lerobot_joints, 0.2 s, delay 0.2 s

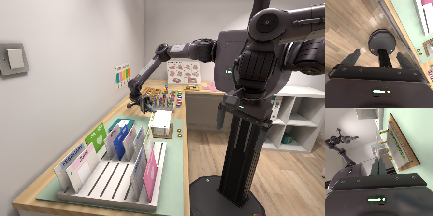R joints 73 83 -118 79 -52 84 -88, 316 -366 97, 0 98 -20, -16 -20 -97, 1. L joints 121 45 -115 117 -76 28 159, 397 161 222, -15 -10 -98, -1 -99 10, 110. Torso joints 718. Base. Camera 839 348 465, -59 -72 -36, -78 63 3
{"right_j1.pos": 73.1, "right_j2.pos": 82.8, "right_j3.pos": -118.3, "right_j4.pos": 79.4, "right_j5.pos": -51.6, "right_j6.pos": 83.7, "right_j7.pos": -87.7, "right_grip.pos": 1, "left_j1.pos": 121.5, "left_j2.pos": 44.9, "left_j3.pos": -115.4, "left_j4.pos": 116.8, "left_j5.pos": -75.6, "left_j6.pos": 28.4, "left_j7.pos": 158.8, "left_grip.pos": 100, "t1.pos": 718.1, "forward.pos": 0.0, "left.pos": 0.0, "turn_left.pos": 0.0}

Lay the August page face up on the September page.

{"right_j1.pos": 68.0, "right_j2.pos": 81.3, "right_j3.pos": -115.8, "right_j4.pos": 77.6, "right_j5.pos": -46.9, "right_j6.pos": 84.2, "right_j7.pos": -85.4, "right_grip.pos": 0, "left_j1.pos": 121.5, "left_j2.pos": 44.9, "left_j3.pos": -115.4, "left_j4.pos": 116.8, "left_j5.pos": -75.6, "left_j6.pos": 28.4, "left_j7.pos": 158.8, "left_grip.pos": 100, "t1.pos": 718.1, "forward.pos": 0.1, "left.pos": 0.1, "turn_left.pos": 0.0}
